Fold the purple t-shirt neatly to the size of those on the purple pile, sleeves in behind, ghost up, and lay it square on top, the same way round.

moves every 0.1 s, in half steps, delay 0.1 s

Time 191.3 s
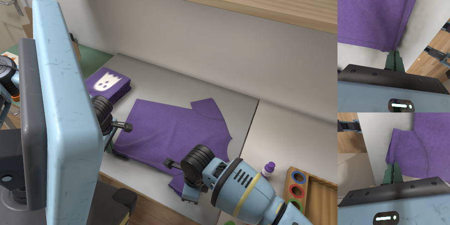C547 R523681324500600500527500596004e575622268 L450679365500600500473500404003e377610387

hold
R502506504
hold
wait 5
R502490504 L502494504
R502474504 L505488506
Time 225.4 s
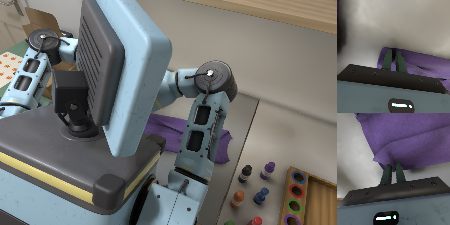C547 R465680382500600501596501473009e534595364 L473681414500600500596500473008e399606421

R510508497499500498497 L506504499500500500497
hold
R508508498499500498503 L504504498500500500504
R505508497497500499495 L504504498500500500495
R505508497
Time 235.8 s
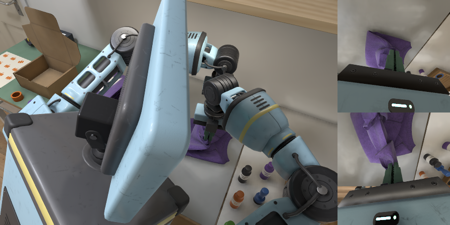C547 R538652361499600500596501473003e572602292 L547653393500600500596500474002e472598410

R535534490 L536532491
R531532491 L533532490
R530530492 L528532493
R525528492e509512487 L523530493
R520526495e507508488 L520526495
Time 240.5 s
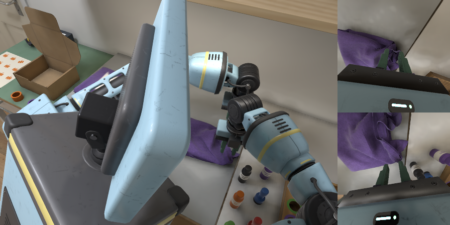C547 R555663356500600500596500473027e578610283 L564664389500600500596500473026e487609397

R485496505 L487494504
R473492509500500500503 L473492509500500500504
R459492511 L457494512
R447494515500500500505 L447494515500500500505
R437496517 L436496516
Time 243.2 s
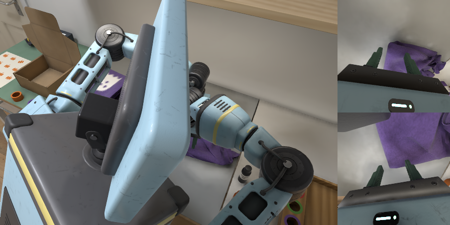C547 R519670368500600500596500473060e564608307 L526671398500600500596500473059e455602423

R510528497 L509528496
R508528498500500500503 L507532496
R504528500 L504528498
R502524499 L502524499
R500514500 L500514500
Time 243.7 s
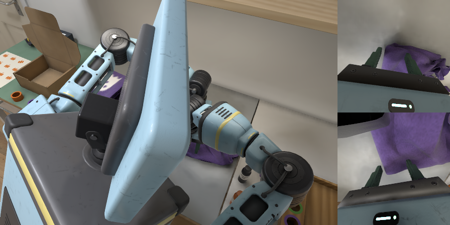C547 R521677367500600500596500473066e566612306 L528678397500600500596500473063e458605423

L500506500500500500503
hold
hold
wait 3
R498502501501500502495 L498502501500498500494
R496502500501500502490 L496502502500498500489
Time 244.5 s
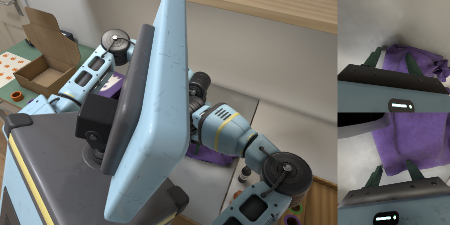C547 R521678367500600500596500473066e566613306 L528679397500600500596500473066e458606423

R494502501 L495502503500500500500
R492500502500500500493 L492500502500502500495
R493500504500500500494 L492500502
R493502504500500500495 L494500501500500500495
R494502501 L495502503
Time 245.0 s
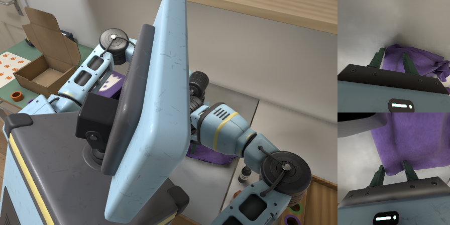C547 R520678368500600500596500473051e566613307 L527679397501600500596499473051e456606424

R494500501500500500494 L495502503501500502493
R492500502 L493500504
R493502504501500502495 L492500502500500500495
R495502503
R495500503498500501495 L494502501500500500495
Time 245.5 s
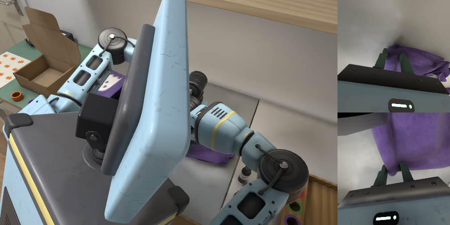C547 R518678368500600500596500473035e565613308 L525679398500600500596500473034e455606424

R494500501 L495500503
R492502502500500500494 L493500504501500502494
R492502502e496492502
R494502501501500502494 L494502501498500501495
R495502503 L492502502
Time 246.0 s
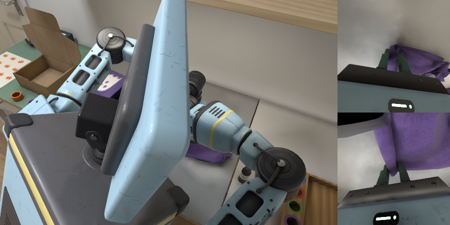C547 R517678368500600500596500473025e564613309 L524679398500600500596500473024e454606425

R495502503500500500494 L493502504500500500494
R492502502 L495502503
R492504502500500500493 L494502501500500500494
R492504502 L493502504
R492504502501500502493 L493502504501500502495
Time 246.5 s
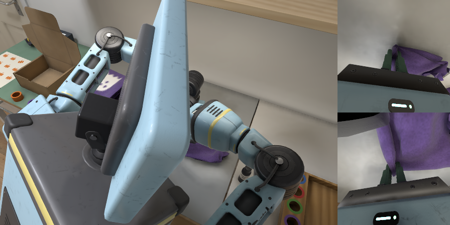C547 R516678369501600500596499473013e563612310 L522679398501600500596499473011e452606426

L495502503
R496504502 L495504503
R496504502498500501495 L496504502500500500495
R496504500498500501495 L496504502500500500495
hold
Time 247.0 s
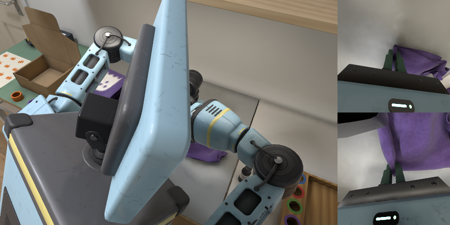C547 R515678369500600500596500473010e562612311 L521679399501600500596500473008e451605426

R498506501
hold
hold
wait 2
R494504501500500500510 L495504503501500502510
R487502502500500500517 L491502504501500502519
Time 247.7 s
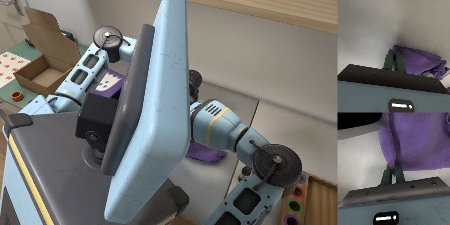C547 R515678369500600500596500473010e562612311 L521679399501600500596499473009e451605426

R488502503 L488502503
R490502503501500502509 L490500503500500500509
R490502503 L492500502
R490498503 L492498502
R495486503 L495488503
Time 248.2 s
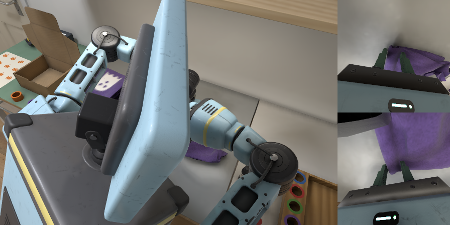C547 R511678370500600500596500473037e561612312 L519679399500600500596500473036e449605427

R498474501 L498472501
R502462499 L500460500e495476494
R504456498 L502454499
R503458501 L502458499
R503466501 L502466499
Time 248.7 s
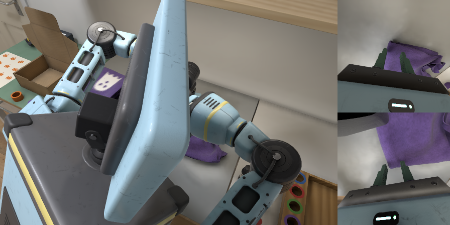C547 R511669370500600500596500473037e561609312 L518670400500600500596500473036e447601426

R508476498 L508476498
R518484496499500498503 L518484496500500500503
R530486492 L529488490
R538488490 L539488488
R551490486e525494465 L551488486
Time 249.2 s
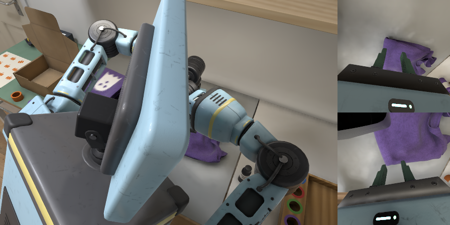C547 R516663369500600500596500473040e562606309 L523664398500600500596500473039e450599424

R563492483e529494459 L563490483500500500503
R573494482 L572494478
R582498480500500500504 L579498475
R585502478 L583504475
R583504479 L583504475
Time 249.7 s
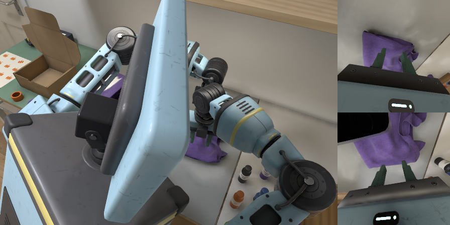C547 R534662364500600500596500473044e570606298 L541663393500600500596501473042e466600416

R575506481 L575506476
R563506483e518506464 L562506481499500498503
R535504490e509498478 L535504490
L512500497
R501500502
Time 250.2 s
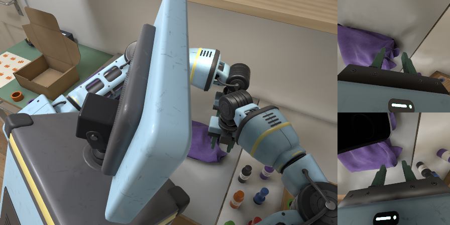C547 R550663359500600500596501473044e576609287 L556664388500600500596500473045e481605403

hold
hold
hold
hold
hold
R474498506500500500503 L475500508
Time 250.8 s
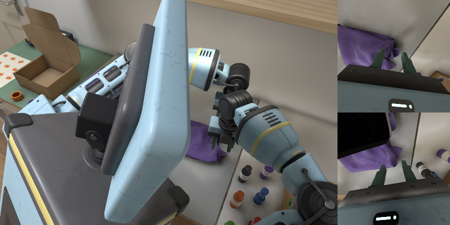C547 R550663360500600500596500473044e576609287 L556664388500600500596500473045e481605403

R447498515500500500506 L450500516500500500504
R427498520 L431498523e441474547
R424500522500500500504 L426500525500500500504e436478547
R421502521 L423502524e432484547
R421504521500500500504 L423506524498500501504
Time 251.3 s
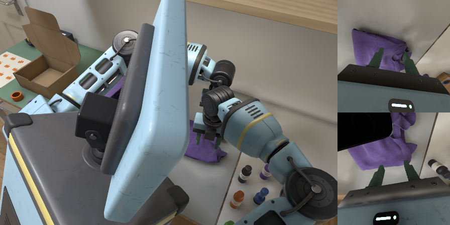C547 R536663364500600500596500473054e572607295 L543664392501600500596500473053e469600413

R426508521 L426508523
R434512519501500502503 L433512522501500502504
R444516517e471498536 L444516518501500502500
R455518513500500500503 L454518516500500500503
R465518510 L466518512
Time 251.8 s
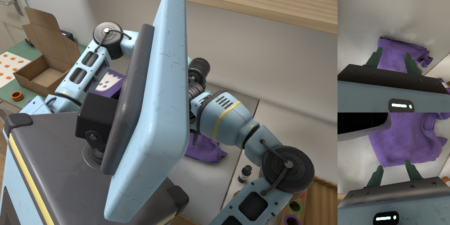C547 R518666369500600500596500473061e563607307 L525666398500600500596500473061e453600423

R472520507 L473518509
R482518504 L483518506
R488516503 L488516503
L495510503
R498504501500500500503 L498504501498500501503
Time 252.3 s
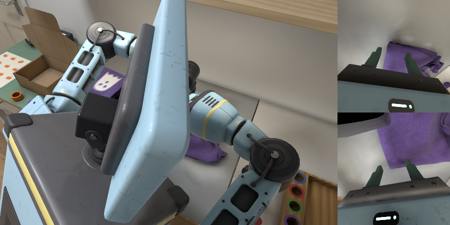C547 R511670371500600500596500473064e560609312 L518671400501600500596499473064e447602426

hold
hold
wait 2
R500506500 L502506499
R502512499 L502512499
R502518499 L500518500
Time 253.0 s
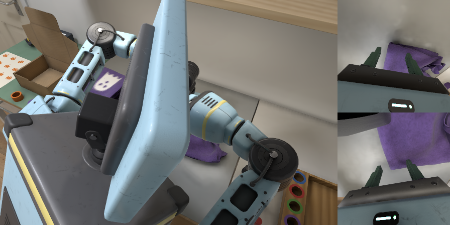C547 R511671371500600500596500473067e560609313 L518672400500600499596500473067e447602427

R502520499 L500520500
R502520499 L500522500
R502520499 L500520500
R502518499 L500518500
R502514499 L502514499
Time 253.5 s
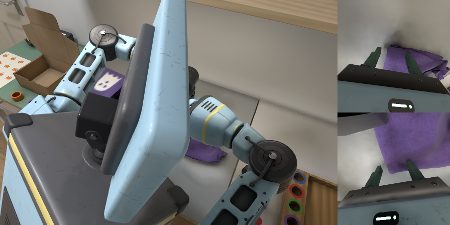C547 R511676371500600500596500473066e560612313 L518677400500600499596500473067e448605427

R500508500 L502508499
R500504500 L500504500
hold
hold
R498502501501500502495 L498500501501500502494
R496502502501500502490 L495500503501500502489
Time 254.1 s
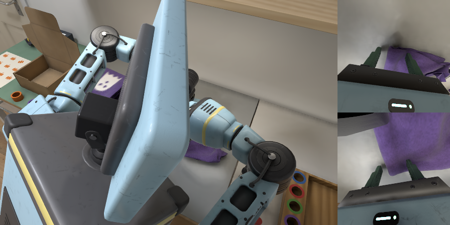C547 R511678371501600500596499473066e560613313 L518679400500600499596499473067e448606427

R494500501 L495500503
R492500502500500500494 L495502503500500500495
R492502502 L494502501
R495502503498500501495 L492500502500500500494
R495500503 L493500504
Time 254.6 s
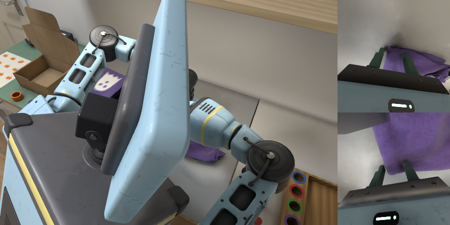C547 R510678371501600500596500473051e560613314 L517679401500600500596500473051e447606428

R492500502501500502494 L495500503500500500495
R492502502 L495500503
R494502501500500500494 L494500501500498500494
R495502503 L494502501
R495502503500500500494 L494502501500500500495
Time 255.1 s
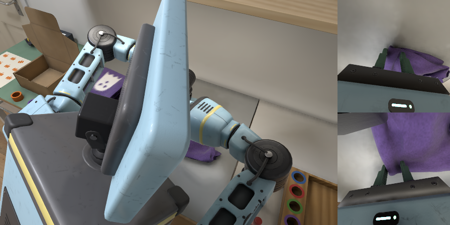C547 R509678372500600500596500473035e559613315 L515679401500600500596500473035e445606428

R494502501 L495500503
R492500502501498502495 L495500503500500500494
R492500502 L492500502
R492502502500500500494 L492500502501500502495
R492502502 L495500503
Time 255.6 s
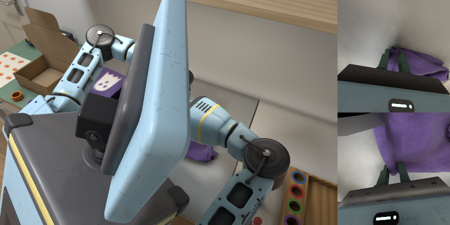C547 R507678372500600500596500473025e558613316 L514679402500600500596499473024e444606429

R495502503500500500494 L495502503500500500494
R495502503 L495502503
R492502502501500502493 L494500501500500500495
R492502502 L494500501
L493502504500500500494
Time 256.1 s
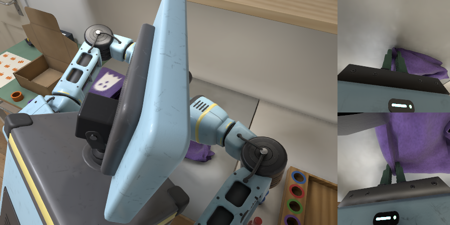C547 R506678372500600500596500473012e557613317 L512679402500600500596500473012e443605429

R495504503 L495502503
R495504503 L495502503
R494502501498500501490
hold
R498504501500500500497 L500502500500500500505
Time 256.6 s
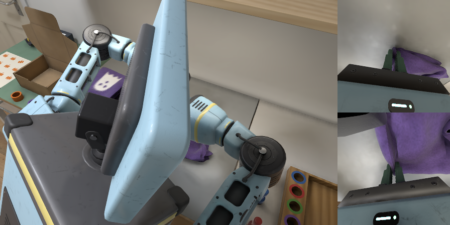C547 R505678373500600500596500473009e556613317 L511679402500600500596500473009e441606430

R500504500500500500495 L500502500500500500490
R500504500500500500495 Le503492496
hold
hold
hold
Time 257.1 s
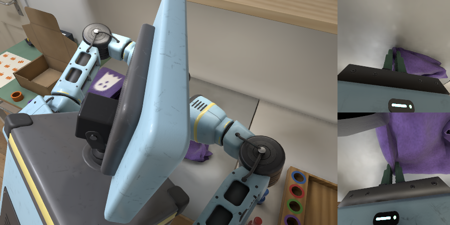C547 R505678373500600500596500473009e556613317 L511679402500600500596499473008e441604429

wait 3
R500490500e497488499 L501490502
R502478499 L503478501
R506470499 L504470500
R508468498 L507466496
R513466498 L512464497
